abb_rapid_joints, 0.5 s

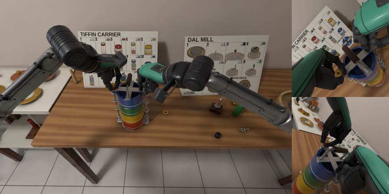R joints 53 42 -56 121 44 -54 25, 472 12 212, 25 26 -93, 66 66 36, 0, tips 21 44 80, 17 51 125, 6 44 74, -10 40 66, -22 38 60. L joints 50 41 -40 122 43 -92 39, 473 113 222, 1 -1 -100, -97 26 -1, 0, tips 8 -39 124, 24 -53 122, 7 -45 70, -9 -41 63, -21 -39 57. Torso joints 306. Base. Head 0 42. Camera 108 0 543, 70 0 -72, 0 -100 0
T_ROB_R: MoveAbsJ [52.9,41.7,-55.9,121.1,43.8,-53.9,25.4], vmax, fine, tool0;
T_ROB_R: g_MoveTo 0.0;
T_ROB_R: Set_thumb [21.1,43.9,80.3];
T_ROB_R: Set_index [16.7,50.9,125.3];
T_ROB_R: Set_middle [6.0,43.8,74.2];
T_ROB_R: Set_ring [-10.0,39.8,66.1];
T_ROB_R: Set_little [-22.3,38.3,60.1];
T_ROB_L: MoveAbsJ [49.9,40.7,-40.4,121.8,43.2,-91.6,39.1], vmax, fine, tool0;
T_ROB_L: g_MoveTo 0.0;
T_ROB_L: Set_thumb [7.9,-39.2,123.8];
T_ROB_L: Set_index [24.3,-52.6,122.5];
T_ROB_L: Set_middle [6.9,-44.7,70.5];
T_ROB_L: Set_ring [-9.3,-40.7,63.1];
T_ROB_L: Set_little [-21.2,-39.4,57.1];
Set_torso [305.7];
Set_base [0.0,0.0,0.0];
Set_head [0.0,42.1];

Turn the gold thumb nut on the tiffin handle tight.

T_ROB_R: MoveAbsJ [52.6,41.4,-56.6,120.3,43.7,-53.9,25.0], vmax, fine, tool0;
T_ROB_R: Set_thumb [21.5,44.1,80.1];
T_ROB_R: Set_index [16.7,52.0,125.3];
T_ROB_R: Set_middle [6.0,43.7,74.5];
T_ROB_R: Set_ring [-9.9,39.9,66.0];
T_ROB_R: Set_little [-22.4,38.2,60.9];
T_ROB_L: MoveAbsJ [50.0,40.6,-40.4,121.3,43.1,-91.4,38.8], vmax, fine, tool0;
T_ROB_L: g_MoveTo 11.8;
T_ROB_L: Set_thumb [3.5,-27.8,124.2];
T_ROB_L: Set_index [26.6,-67.9,125.4];
T_ROB_L: Set_middle [6.8,-44.7,69.7];
T_ROB_L: Set_ring [-9.3,-40.7,63.2];
T_ROB_L: Set_little [-20.9,-39.4,57.2];
Set_base [0.0,-0.1,0.0];
